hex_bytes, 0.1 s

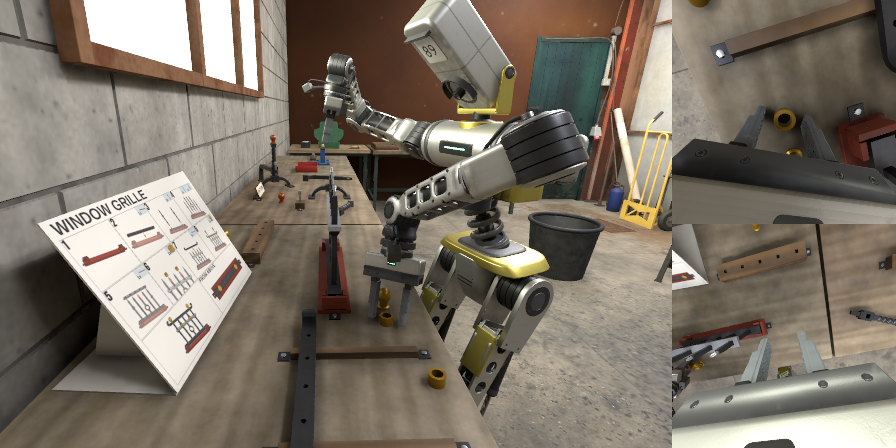R -31 85 1130, -20 98 -1, -4 0 100, 38. L 106 390 636, -13 96 -26, -89 0 47, 51. Base. Camera 408, 0 30 95, 100 -1 0

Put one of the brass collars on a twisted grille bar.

800800800800800800A7F8007FF8067F680A7FD898800800800
